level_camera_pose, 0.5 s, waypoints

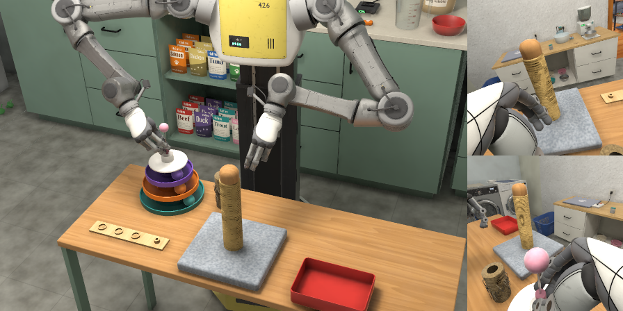R -265 1068 1631, 58 81 7, 10 2 -100, 9, tips 16 36 134, 26 61 136, 6 61 135, -11 47 60. L 7 1058 1524, -32 95 3, 15 2 99, 46, tips 14 -20 134, 26 -82 136, 7 -82 135, -11 -43 71. Camera 1988, -2 56 83, 100 4 0
R434767658558581507510502400009t500500500i500500500m500500500r500500500 L502764631468595503515502599046t500500500i500500500m500500500r500500500

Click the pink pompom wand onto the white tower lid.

R434769658558581507510502400000t503534485i496482492m499485492r500499501
